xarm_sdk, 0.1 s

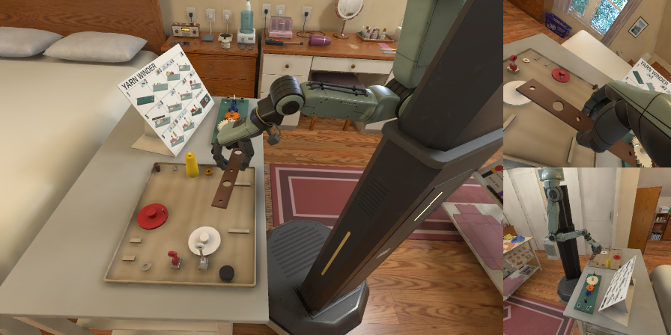R 189 323 132, -1 1 -100, 61 79 0, 34, tips 19 30 148, 30 82 150, 8 83 149, -13 52 67. Base. Camera -282 526 630, 62 -35 -70, -45 -89 5
arm.set_servo_cartesian([189.3, 323.2, 131.8, -180.0, -0.8, 142.2])
arm.set_gripper_position(249)
arm.move_thumb(19.2, 29.6, 148.3)
arm.move_index(30.2, 82.4, 149.7)
arm.move_middle(8.1, 82.6, 149.3)
arm.move_ring(-13.3, 51.6, 67.2)
base.move(0.0, 0.0, 0.0)

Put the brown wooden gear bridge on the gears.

arm.set_servo_cartesian([229.2, 320.2, 133.7, -180.1, -0.1, 132.7])
arm.set_gripper_position(142)
arm.move_thumb(21.7, 60.4, 138.4)
arm.move_index(28.5, 66.7, 145.6)
arm.move_middle(7.9, 67.9, 144.2)
arm.move_ring(-13.3, 51.7, 67.2)
base.move(0.0, -0.1, 0.0)
